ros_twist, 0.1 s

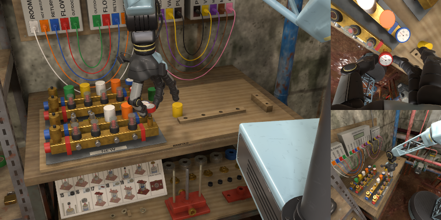R 618 370 129, 4 -3 -100, 74 -66 6, 32, tips 0 -29 175, 30 95 176, 0 26 177, -30 94 176. Camera -328 396 630, 88 -7 -48, -9 -100 -2

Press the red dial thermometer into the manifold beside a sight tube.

twist: {linear: {x: 0.001, y: -0.003, z: -0.019}, angular: {x: 0.00, y: 0.00, z: 0.00}}
gripper: {position: 0.017}
thumb: {thumb_x: 0.000, thumb_y: 0.000, thumb_z: 0.000}
index: {index_x: 0.000, index_y: 0.000, index_z: 0.000}
middle: {middle_x: 0.000, middle_y: 0.000, middle_z: 0.000}
ring: {ring_x: 0.000, ring_y: 0.000, ring_z: 0.000}
